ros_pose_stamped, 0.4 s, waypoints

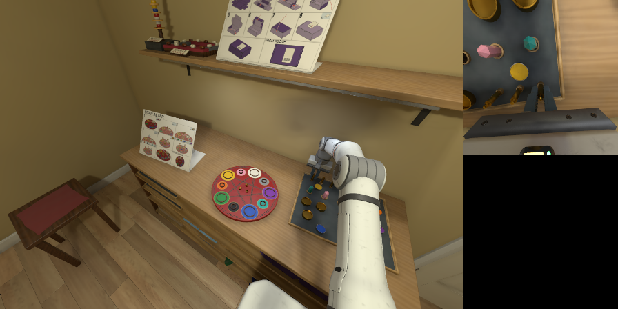R 766 154 47, 1 0 -100, -1 100 0, 11. Base. Camera -6 197 743, 63 42 -65, 55 -83 0
pose: {position: {x: 0.7658, y: 0.1541, z: 0.0465}, orientation: {x: -0.003, y: 1.000, z: 0.002, w: 0.004}}
gripper: {position: 0.0112}
base: {forward: 0.0000, left: 0.0000, turn_left: 0.000}

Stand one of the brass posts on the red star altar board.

pose: {position: {x: 0.7661, y: 0.1542, z: 0.0538}, orientation: {x: -0.003, y: 1.000, z: 0.002, w: 0.004}}
gripper: {position: 0.0000}
base: {forward: -0.0001, left: 0.0000, turn_left: 0.000}
